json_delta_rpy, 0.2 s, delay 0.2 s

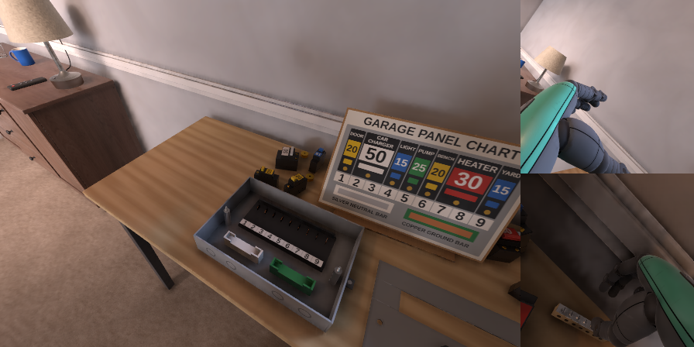R 425 -732 57, 16 -7 -99, 92 -34 17, 35, tips 15 22 124, 24 71 125, 6 73 125, -10 40 66, -21 39 59. L 413 397 382, 72 -70 -4, -65 -64 -40, 96, tips 15 12 123, 21 -106 124, 4 -106 125, -13 -107 122, -28 -104 102. Base. Camera 129 -5 534, 73 -5 -68, -6 -100 1

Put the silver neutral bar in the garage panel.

{"right": {"position": {"x": -5.2, "y": 2.8, "z": -17.5}, "grip": 0.36, "middle": {"middle_x": 0.1, "middle_y": -1.8, "middle_z": 0.0}}}
